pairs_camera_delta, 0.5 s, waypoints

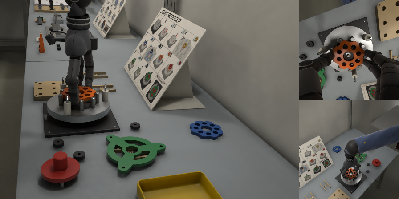R -200 -28 904, -8 91 41, 4 -41 91, 84, tips 0 -54 176, 15 53 178, -15 52 178. Base. Camera 450, 8 -91 -41

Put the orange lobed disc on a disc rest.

position x=+4 y=-42 z=-17 rotation rx=+0.1 ry=+0.0 rz=+0.0 grip=-14 thumb thumb_x=+0 thumb_y=+13 thumb_z=-1 index index_x=+0 index_y=-9 index_z=-1 middle middle_x=+0 middle_y=-9 middle_z=-1 | base forward=+0 left=+0 turn_left=+0.0
